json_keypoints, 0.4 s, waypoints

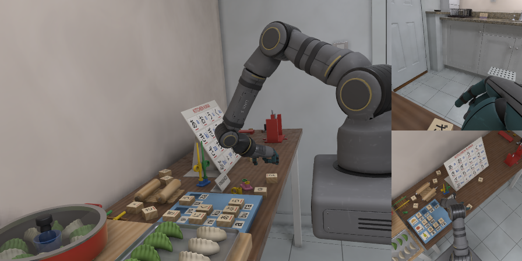R 337 -322 80, 8 -66 -74, -99 -12 0, 38, tips 13 4 105, 12 74 106, 5 36 63. Base. Camera 153 733 404, 37 -91 -18, -93 -36 -10
{"arm": {"points": [327.1, -242.6, 169.2, 365.9, -318.8, 80.1, 308.1, -325.9, 80.0], "thumb": [12.8, 4.2, 104.8], "index": [12.3, 73.9, 105.7], "middle": [5.5, 36.2, 62.7]}, "base": [0.0, 0.0, 0.000]}

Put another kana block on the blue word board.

{"arm": {"points": [310.4, -220.6, 150.6, 350.3, -296.3, 61.6, 292.7, -304.2, 61.5], "thumb": [12.7, 4.7, 104.8], "index": [12.3, 74.2, 105.7], "middle": [5.5, 36.2, 61.9]}, "base": [0.0, -0.1, 0.000]}
